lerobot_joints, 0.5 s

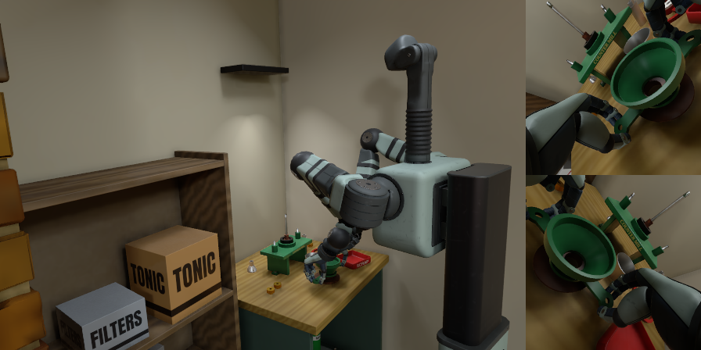R joints 114 6 21 125 14 45 -13, 417 -103 33, 0 0 -100, 96 29 0, 21, tips 13 22 104, 20 56 106, 5 55 105, -8 37 47. L joints 105 -13 42 122 70 35 56, 384 58 33, 1 2 -100, -99 -16 -1, 21, tips 13 -19 105, 20 -52 105, 6 -52 105, -8 -36 47. Torso joints 760. Base. Camera -462 957 639, 76 -62 -18, -64 -77 -5
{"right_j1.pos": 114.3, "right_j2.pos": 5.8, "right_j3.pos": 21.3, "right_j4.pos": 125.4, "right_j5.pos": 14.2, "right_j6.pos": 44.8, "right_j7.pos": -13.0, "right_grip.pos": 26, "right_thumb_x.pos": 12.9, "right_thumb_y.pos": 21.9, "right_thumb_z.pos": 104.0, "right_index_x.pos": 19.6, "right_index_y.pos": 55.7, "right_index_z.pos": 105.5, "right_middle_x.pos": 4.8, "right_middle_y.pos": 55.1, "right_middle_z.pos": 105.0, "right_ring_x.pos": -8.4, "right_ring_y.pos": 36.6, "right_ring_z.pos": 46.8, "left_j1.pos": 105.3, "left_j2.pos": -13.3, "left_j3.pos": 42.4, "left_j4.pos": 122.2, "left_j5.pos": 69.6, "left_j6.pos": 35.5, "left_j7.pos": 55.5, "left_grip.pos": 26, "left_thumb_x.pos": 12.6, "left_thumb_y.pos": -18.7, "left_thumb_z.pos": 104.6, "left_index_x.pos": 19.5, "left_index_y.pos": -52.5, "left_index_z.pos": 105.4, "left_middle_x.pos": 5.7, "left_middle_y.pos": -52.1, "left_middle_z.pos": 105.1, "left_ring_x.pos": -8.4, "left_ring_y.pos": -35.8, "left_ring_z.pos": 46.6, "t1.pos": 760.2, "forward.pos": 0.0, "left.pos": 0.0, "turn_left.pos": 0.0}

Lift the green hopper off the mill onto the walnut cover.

{"right_j1.pos": 114.3, "right_j2.pos": 5.5, "right_j3.pos": 21.6, "right_j4.pos": 125.3, "right_j5.pos": 14.7, "right_j6.pos": 44.8, "right_j7.pos": -12.4, "right_grip.pos": 8, "right_thumb_x.pos": 14.4, "right_thumb_y.pos": 29.8, "right_thumb_z.pos": 102.0, "right_index_x.pos": 19.1, "right_index_y.pos": 50.7, "right_index_z.pos": 104.0, "right_middle_x.pos": 4.8, "right_middle_y.pos": 51.7, "right_middle_z.pos": 103.5, "right_ring_x.pos": -8.4, "right_ring_y.pos": 36.7, "right_ring_z.pos": 46.8, "left_j1.pos": 105.4, "left_j2.pos": -13.2, "left_j3.pos": 42.5, "left_j4.pos": 122.3, "left_j5.pos": 69.5, "left_j6.pos": 35.3, "left_j7.pos": 55.5, "left_grip.pos": 7, "left_thumb_x.pos": 13.2, "left_thumb_y.pos": -27.7, "left_thumb_z.pos": 102.4, "left_index_x.pos": 19.6, "left_index_y.pos": -47.9, "left_index_z.pos": 103.9, "left_middle_x.pos": 5.0, "left_middle_y.pos": -48.1, "left_middle_z.pos": 103.6, "left_ring_x.pos": -8.4, "left_ring_y.pos": -35.9, "left_ring_z.pos": 46.5, "t1.pos": 760.3, "forward.pos": 0.0, "left.pos": 0.0, "turn_left.pos": 0.0}
